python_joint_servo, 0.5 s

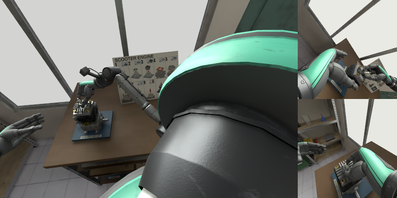R joints 13 13 6 100 46 -72 17, 526 -187 206, 4 66 -75, 100 -8 -2, 11, tips 15 28 124, 16 62 126, 6 45 63, -10 43 56, -22 42 51. L joints 33 12 -25 64 90 -53 28, 564 -23 216, -23 -97 -12, -92 17 35, 96, tips 15 12 123, 21 -106 124, 4 -106 125, -13 -107 122, -28 -104 102. Torso joints 445. Base. Head -54 48. Camera 47 -64 644, 39 -55 -74, -81 -58 0
right.servo_j([0.224, 0.228, 0.106, 1.737, 0.797, -1.262, 0.304])
right.gripper.move(0.011)
right.move_thumb(0.015, 0.028, 0.124)
right.move_index(0.016, 0.062, 0.126)
right.move_middle(0.006, 0.045, 0.063)
right.move_ring(-0.010, 0.043, 0.056)
right.move_little(-0.022, 0.042, 0.051)
left.servo_j([0.572, 0.208, -0.437, 1.123, 1.562, -0.928, 0.491])
left.gripper.move(0.096)
left.move_thumb(0.015, 0.012, 0.123)
left.move_index(0.021, -0.106, 0.124)
left.move_middle(0.004, -0.106, 0.125)
left.move_ring(-0.013, -0.107, 0.122)
left.move_little(-0.028, -0.104, 0.102)
torso.move(0.445)
base.move(0.000, 0.000, 0.000)
head.move(-0.948, 0.830)

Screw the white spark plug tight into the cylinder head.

right.gripper.move(0.027)
right.move_thumb(0.015, 0.017, 0.124)
right.move_index(0.015, 0.076, 0.126)
right.move_middle(0.006, 0.044, 0.074)
right.move_ring(-0.010, 0.040, 0.065)
right.move_little(-0.021, 0.040, 0.058)
